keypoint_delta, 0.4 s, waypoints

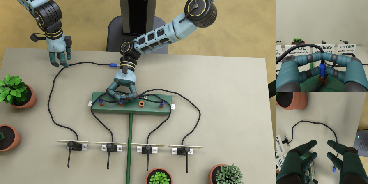R -290 943 405, -1 94 -34, 4 34 94, 26, tips 19 -21 131, 19 21 131, -19 21 131, -19 -21 131. L -62 946 230, -17 1 -99, -99 -1 17, 0, tips 19 6 107, 19 -5 106, -19 -11 106, -19 14 108. Camera 1058, 0 96 28, 100 0 0

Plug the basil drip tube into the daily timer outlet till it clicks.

R500500500t500500500i500500500m500499500r500501500 L500513501500501499500501499t500486487i500519480m500519482r500478478
